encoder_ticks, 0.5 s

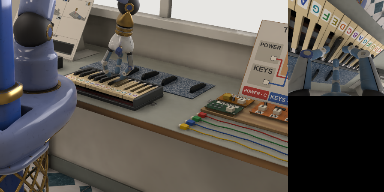R joints -7 26 -43 127 39 43 -140, 372 -141 76, 2 15 -99, 24 96 15, 38, tips 0 -27 147, 23 14 147, -24 13 147. Torso joints 516. Base. Camera -1140 -750 611, 89 29 -35, 33 -94 5
1970,2348,1562,3497,2486,2542,454,38,0,-27,147,23,14,147,-24,13,147,516,0,0,2048

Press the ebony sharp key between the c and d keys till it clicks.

1859,2353,1526,3511,2427,2467,573,38,0,-27,147,23,14,147,-24,14,147,516,0,0,2048
